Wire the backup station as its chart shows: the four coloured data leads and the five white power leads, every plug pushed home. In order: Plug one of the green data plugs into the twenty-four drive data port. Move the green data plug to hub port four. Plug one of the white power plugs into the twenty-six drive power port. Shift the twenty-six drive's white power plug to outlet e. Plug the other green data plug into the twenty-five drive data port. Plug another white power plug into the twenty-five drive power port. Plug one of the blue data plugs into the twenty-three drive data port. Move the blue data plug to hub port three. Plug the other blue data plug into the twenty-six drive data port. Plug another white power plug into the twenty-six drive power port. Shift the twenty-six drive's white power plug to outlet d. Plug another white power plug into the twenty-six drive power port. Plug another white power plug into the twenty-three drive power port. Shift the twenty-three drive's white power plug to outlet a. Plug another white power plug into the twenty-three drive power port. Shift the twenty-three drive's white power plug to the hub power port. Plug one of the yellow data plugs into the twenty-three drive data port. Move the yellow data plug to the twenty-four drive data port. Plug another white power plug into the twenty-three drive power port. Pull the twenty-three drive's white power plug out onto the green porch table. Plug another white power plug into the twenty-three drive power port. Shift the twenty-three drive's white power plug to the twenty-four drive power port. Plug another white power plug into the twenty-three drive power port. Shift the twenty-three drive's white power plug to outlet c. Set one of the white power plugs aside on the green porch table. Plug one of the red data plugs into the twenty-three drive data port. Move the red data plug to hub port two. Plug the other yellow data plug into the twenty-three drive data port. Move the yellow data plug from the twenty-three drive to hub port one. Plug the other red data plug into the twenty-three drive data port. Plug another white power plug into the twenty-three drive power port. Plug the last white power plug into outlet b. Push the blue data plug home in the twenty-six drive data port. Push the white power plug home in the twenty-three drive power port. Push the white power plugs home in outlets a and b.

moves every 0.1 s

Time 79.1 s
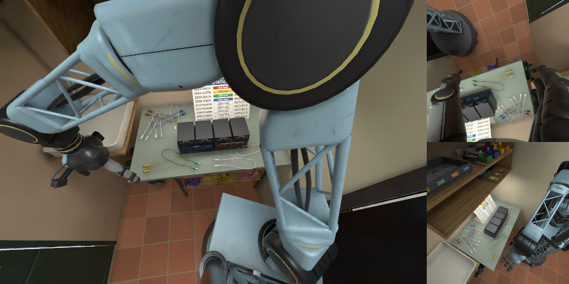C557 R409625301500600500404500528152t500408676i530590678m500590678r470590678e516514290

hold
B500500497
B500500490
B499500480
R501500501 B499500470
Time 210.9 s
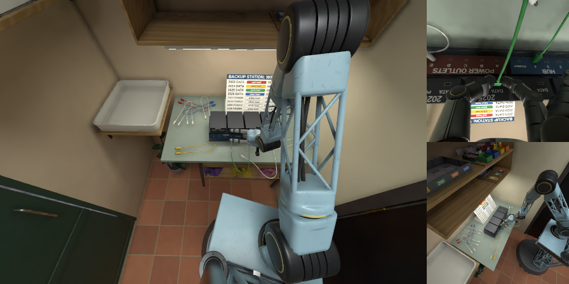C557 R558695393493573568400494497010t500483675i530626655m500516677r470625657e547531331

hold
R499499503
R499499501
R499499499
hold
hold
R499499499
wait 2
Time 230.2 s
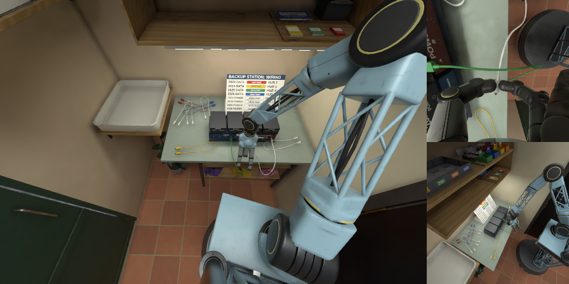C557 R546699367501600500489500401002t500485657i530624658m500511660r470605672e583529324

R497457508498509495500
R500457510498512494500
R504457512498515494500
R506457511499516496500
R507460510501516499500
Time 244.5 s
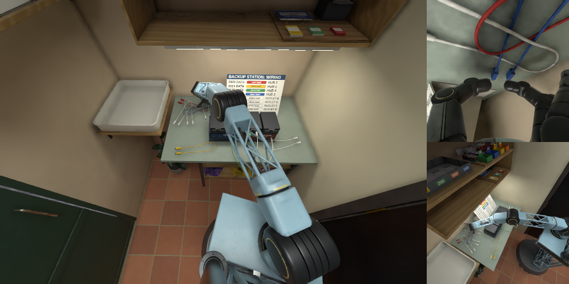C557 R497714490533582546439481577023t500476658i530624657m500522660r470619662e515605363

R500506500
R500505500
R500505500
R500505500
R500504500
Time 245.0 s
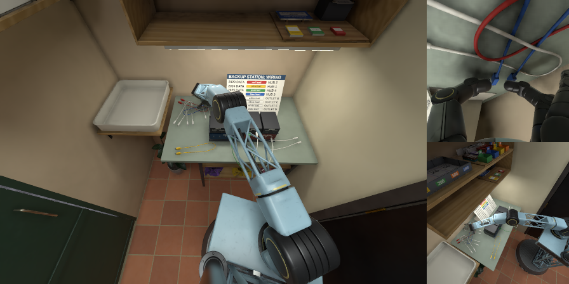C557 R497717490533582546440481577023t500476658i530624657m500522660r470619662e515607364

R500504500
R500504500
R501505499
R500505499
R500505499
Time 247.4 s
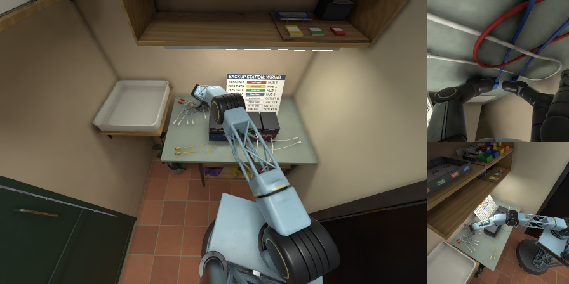C557 R496719490533582546439481577014t500480658i530624657m500517660r470619662e514609364

Rm500495500
Rt500503500m500495500
Rt500504499m500495500
Rt500503498i500499501m500495497r500505495
R500501500t500510493i500494505m500484490r500502498
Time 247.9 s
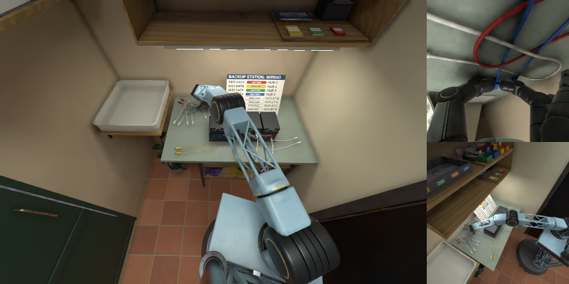C557 R496719490533582546439480577007t500483659i530624657m500513660r470619662e514609364

Rt500516489i500493506m500475482r500499501
R500502500t500517488i500492506m500473481r500495504
Rt500519488i500492506m500473482r500494504
R501502499i500492506r500494504
Ri500492505r500494504
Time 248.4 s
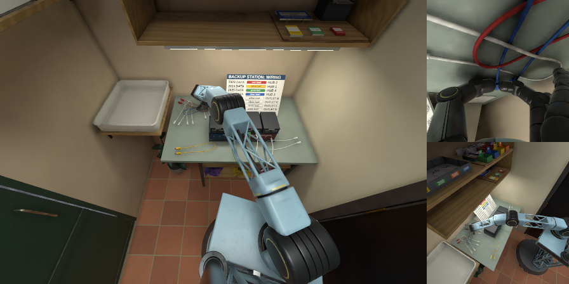C557 R496720490533582546439480577004t500484657i530615665m500511658r470612667e514609364

Ri500492505r500492505
R500502500i500492505r500492505
Ri500492505
Ri500492505r500496502
R500500500i500492504
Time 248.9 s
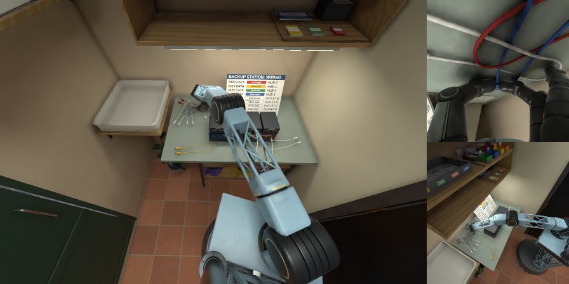C557 R496720490533582546440480577004t500484657i530602673m500511658r470603673e514609364

R500498500
R501496500i500495502r500497501
R501491499i500495502
R501485500r500496501
R500478500r500496502
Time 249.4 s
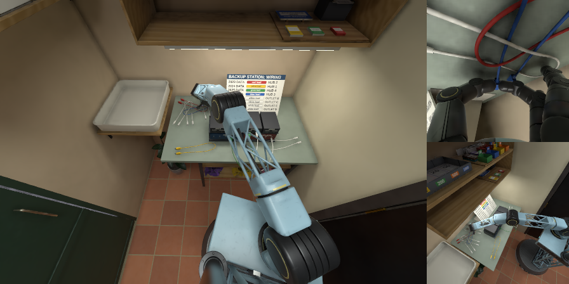C557 R496716489533582547439480577004t500484658i530596676m500511658r470598675e514606363

R500477500
R500485500499501500500
hold
hold
hold
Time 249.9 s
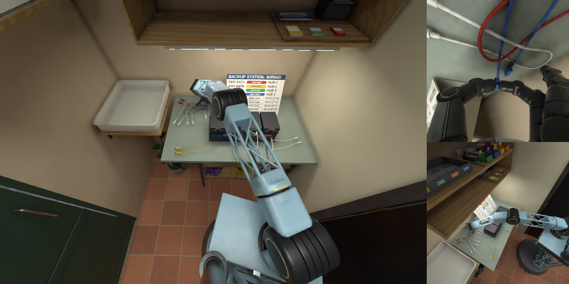C557 R496710490533583546440481578003t500484658i530595676m500511658r470595676e515603363

hold
R500498500
hold
hold
hold
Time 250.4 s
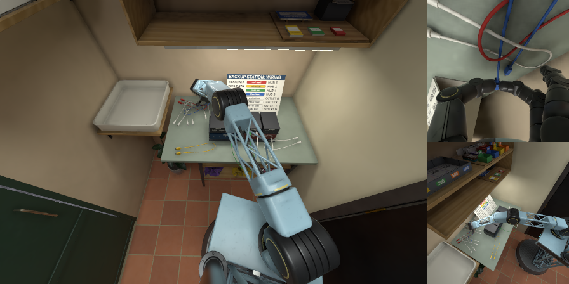C557 R496710490533583546440481578003t500484658i530595676m500511658r470595677e514602363

hold
Ri500514492m500473482r500516491
Ri500518490r500518490
Ri500518489r500518489
Ri500517488r500517488
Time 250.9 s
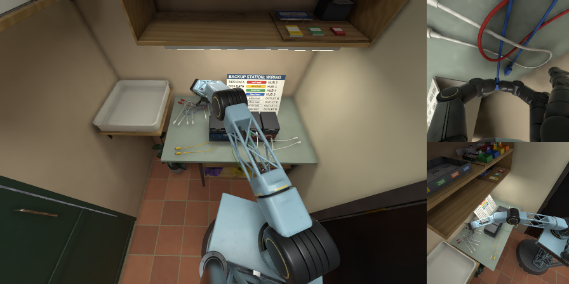C557 R496710490533583546440481578003t500484658i530611667m500511658r470611668e514603363

Ri500513490r500515488
hold
Ri500506495
Ri500504497r500503497
hold
hold
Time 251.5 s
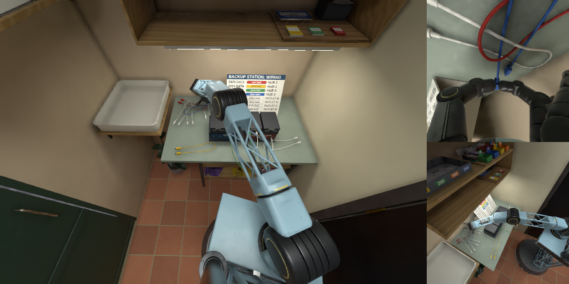C557 R496710490533583546440481578003t500484658i530626655m500511658r470624658e514603363

hold
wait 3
R501494496
R502487491
R503479486501500499500
R503475483
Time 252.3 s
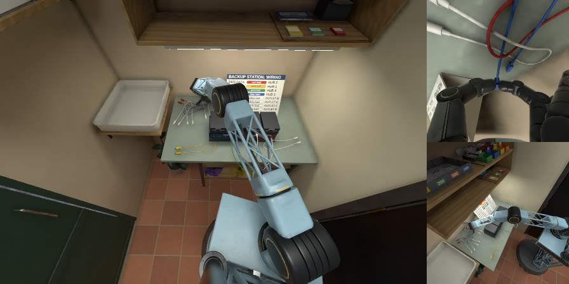C557 R496707487533582546440481578003t500484658i530626656m500511658r470624658e514595361

R501472480501501499500
R500470477502501499500
R495471474502501499500
R489473472502501499500
R485477472501502498500
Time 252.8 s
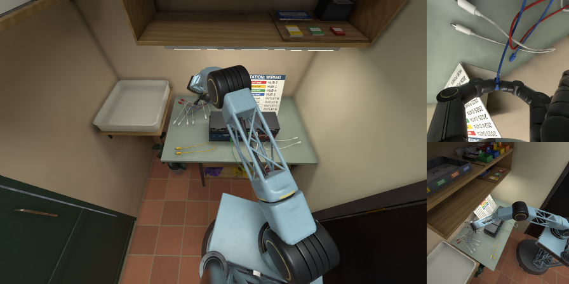C557 R495691475535580549440478577003t500484658i530626656m500511659r470624658e510574352

R482480471501502498500
R480482471501501499500e488477482
R480483471501501499500
R480485470
R480489468500501499500
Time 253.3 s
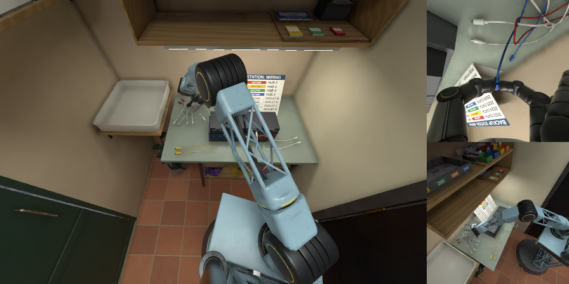C557 R485682460537578551441477578003t500484658i530626656m500511659r470624658e503562342

R481490467
R483492465500501500500
R484494465500501500500
R485497464
R486500463
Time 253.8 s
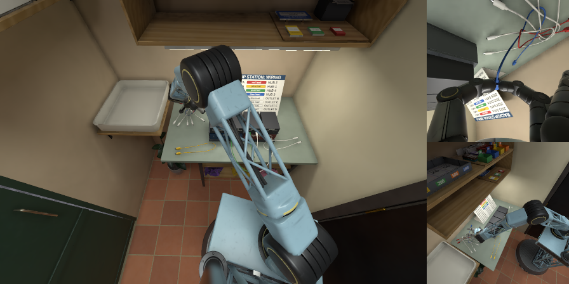C557 R477679442537577551442477578003t500484658i530626656m500511659r470624658e497552331

R488501463499501500500
R490501463e494488484
R490501463499501500500e495488484
R490501462499501500500e495488484
R490501461
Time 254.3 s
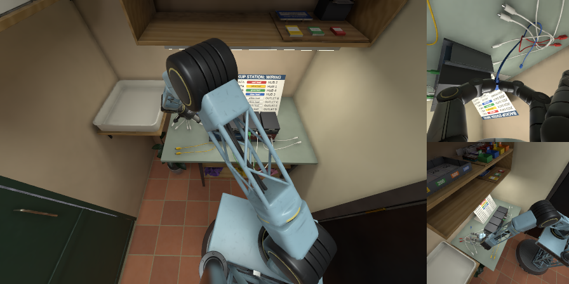C557 R471680423538578550443477579003t500484658i530626656m500511659r470624658e493546321

R491500462498501500500
R493500462
R494499462498501501500
R494500461498500501500
R495499461498500501500
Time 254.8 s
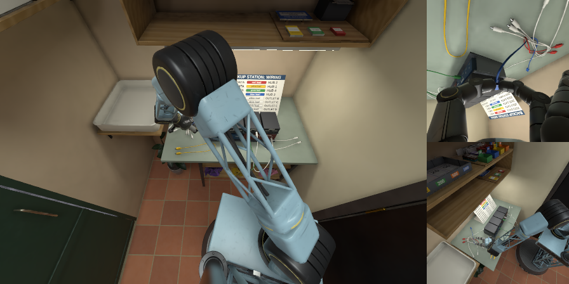C557 R467680403537579548443478580003t500484658i530626656m500511659r470624658e491539312

R496499461498501500500
R496499463497501500500
R496499465
R497500470498500501500
R498500473
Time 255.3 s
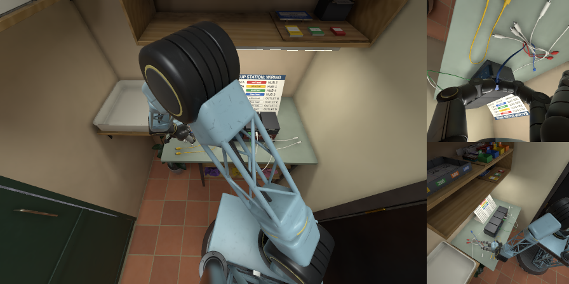C557 R465680385536581546444480580003t500484658i530626656m500511659r470624658e491533303

R499500479498501501500
R499500484
R500499492
R500499497
hold
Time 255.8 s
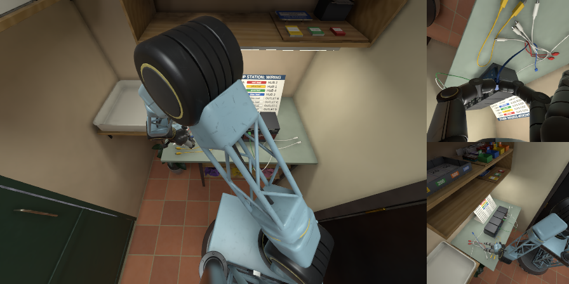C557 R465680378536582544445480581003t500484658i530626656m500511659r470624658e491531301

hold
hold
hold
hold
hold
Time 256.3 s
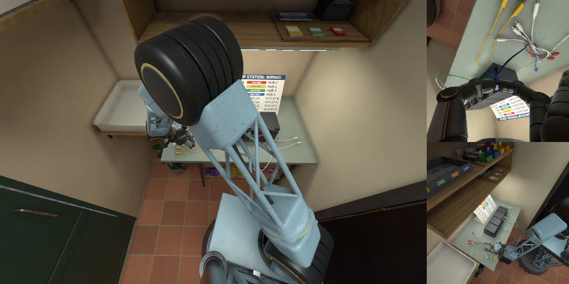C557 R465680378536582544445481581003t500484658i530626656m500511659r470624657e491531301

hold
hold
hold
hold
R500494502
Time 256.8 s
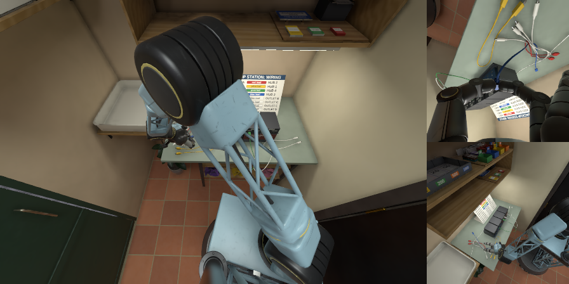C557 R465680378536582544445481581003t500484658i530626656m500511659r470624657e491531301

R499488506500499500500
R499482508499494503500
R500479509497487506500
R503475509495481512500
R506474510494479517500
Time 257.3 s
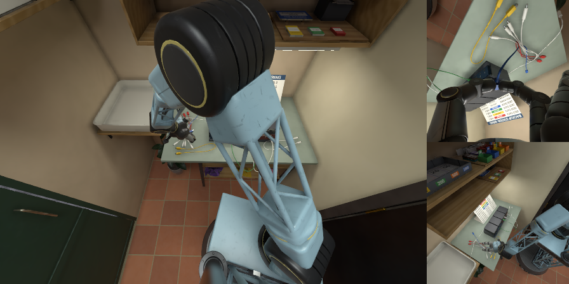C557 R464671382522586546434479572003t500484658i530626656m500511659r470624657e503524299

R506478508496482517500
R505483506498487516500
R502488504498491514500
R504488505498492514500
R504488505499493514500
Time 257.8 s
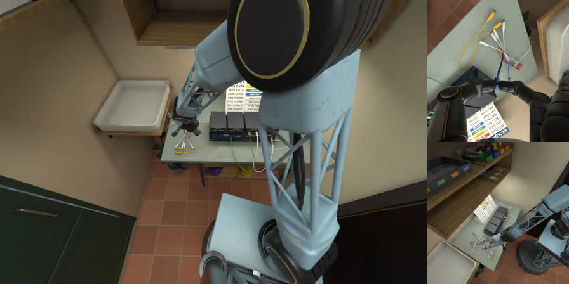C557 R465663385489589543427463557003t500484658i530626656m500511659r470624657e523514298

R503488505501495513500
R501490505501496512500
R501490506501496513500
R502489508502496514500
R500483512505496518500
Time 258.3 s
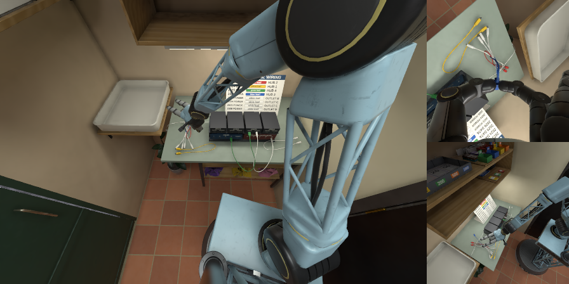C557 R465657388466583544432446550003t500484658i530626656m500511659r470624657e536512299

R497478516507496522500e528500509
R496477519508496523500e524503511
R496477521510497522500e515505513
R492478520511497521500e507507515
R492478520511497520500e504509519
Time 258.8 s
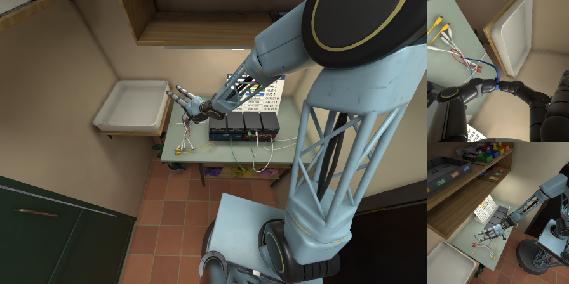C557 R462645398437558552454419536003t500484658i530626656m500511659r470624657e545513304

R493479521512497520500e503512523
R493479521513498519500
R493481520513498518500
R494482519513497518500
R495484517512497517500
